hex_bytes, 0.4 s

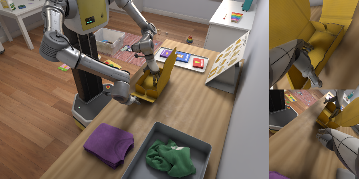R -52 824 688, -11 97 -20, 47 23 85, 41, tips 30 105 101, 29 152 109, 4 171 100, -19 154 109. L 106 844 1023, -13 98 17, -60 -21 77, 104, tips 8 19 128, 25 -115 133, 6 -115 131, -12 -113 131. Base. Camera 1633, 0 68 73, 100 0 0

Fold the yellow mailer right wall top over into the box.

84D9475F37C47F88089C58008008008008008007FD7EE833800800800800800800800800800000800800800800800800800800800800800800800800800
